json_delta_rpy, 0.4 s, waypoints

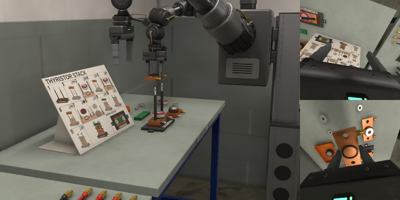R 504 -212 190, 0 11 -99, -100 2 0, 54. L 450 311 328, 0 0 -100, 0 100 0, 110. Base. Camera -77 1575 487, 31 -92 -22, -95 -32 0

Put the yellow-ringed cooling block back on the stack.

{"right": {"position": {"x": -36.1, "y": 84.6, "z": 43.2}, "rotation": {"roll": 0.1, "pitch": 0.0, "yaw": 0.1}, "grip": 0.40}, "left": {"position": {"x": -0.8, "y": 0.5, "z": 0.2}, "rotation": {"roll": 0.0, "pitch": -0.1, "yaw": 0.0}}, "base": {"forward": 0.1, "left": 0.0, "turn_left": 0.0}}
